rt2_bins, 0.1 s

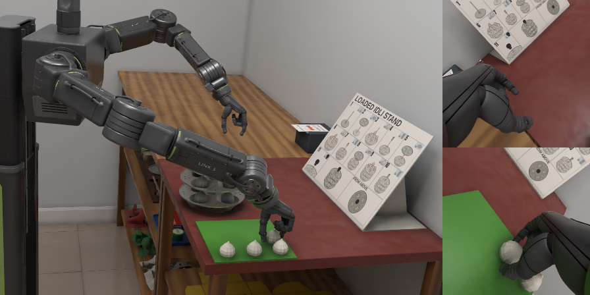R 642 -360 25, 0 0 -100, 84 54 0, 25, tips 13 12 105, 13 64 106, 5 37 62, -8 34 55, -17 33 50. L 542 178 105, -2 -24 -97, -100 9 0, 26, tips 13 -12 104, 13 -66 105, 5 -36 62, -8 -33 56, -18 -33 50. Base. Camera 463 -1672 703, 2 94 -33, 100 1 9

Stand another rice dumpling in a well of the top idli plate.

0 128 128 128 128 128 128 194 128 130 128 128 127 128 128 128 128 128 128 128 128 128 128 128 128 128 128 128 128 170 128 128 128 128 128 128 128 128 128 128 128 128 128 128 128 128 128 128
